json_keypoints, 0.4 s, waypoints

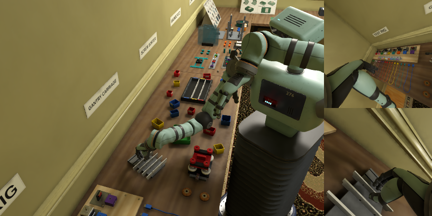R 557 -396 38, 0 0 -100, 17 -99 0, 16, tips 13 25 105, 20 53 105, 5 54 106. L 468 -9 514, 0 0 -100, -100 0 0, 81, tips 13 10 103, 18 -89 104, 3 -90 105. Base. Camera 1019 351 985, -51 -63 -59, -76 65 -4
{"right": {"points": [557.1, -395.3, 158.5, 553.7, -377.9, 38.4, 559.7, -413.1, 38.5], "thumb": [13.0, 25.2, 104.5], "index": [20.1, 53.3, 105.4], "middle": [5.3, 53.8, 105.7]}, "left": {"points": [468.6, -9.9, 633.8, 417.9, -9.3, 513.9, 518.5, -9.2, 513.6], "thumb": [12.7, 10.3, 103.3], "index": [17.8, -89.0, 104.3], "middle": [3.4, -89.5, 105.2]}, "base": [0.0, 0.0, 0.000]}

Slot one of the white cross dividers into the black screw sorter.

{"right": {"points": [557.5, -395.8, 147.1, 555.6, -386.1, 27.1, 559.0, -405.8, 27.1], "thumb": [13.0, 33.5, 104.6], "index": [20.1, 44.2, 105.5], "middle": [5.3, 43.8, 105.8]}, "left": {"points": [468.4, -10.1, 633.8, 417.7, -9.6, 514.0, 518.3, -9.4, 513.7]}, "base": [0.1, 0.1, 0.000]}
